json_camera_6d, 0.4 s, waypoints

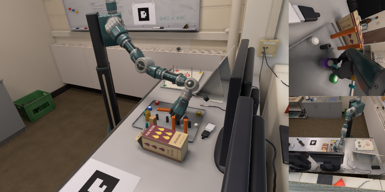R 179 138 1073, -25 69 68, -41 56 -72, 3, tips 16 33 124, 16 59 125, 6 44 68, -10 40 60, -21 40 55. Base. Camera 1420, -10 -87 -49
{"arm": {"position": [0.179, 0.138, 1.073], "rotation": [0.876, 0.459, -0.146, -0.413, 0.559, -0.719], "gripper": 0.003, "thumb": [0.016, 0.033, 0.124], "index": [0.016, 0.059, 0.125], "middle": [0.006, 0.044, 0.068], "ring": [-0.010, 0.040, 0.060], "little": [-0.021, 0.040, 0.055]}, "base": [0.000, 0.000, 0.000]}

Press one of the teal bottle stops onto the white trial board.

{"arm": {"position": [0.179, 0.138, 1.073], "rotation": [0.876, 0.459, -0.146, -0.413, 0.559, -0.719], "gripper": 0.000, "thumb": [0.016, 0.037, 0.123], "index": [0.016, 0.055, 0.124], "middle": [0.006, 0.044, 0.066], "ring": [-0.010, 0.041, 0.059], "little": [-0.021, 0.041, 0.053]}, "base": [0.000, 0.000, 0.000]}
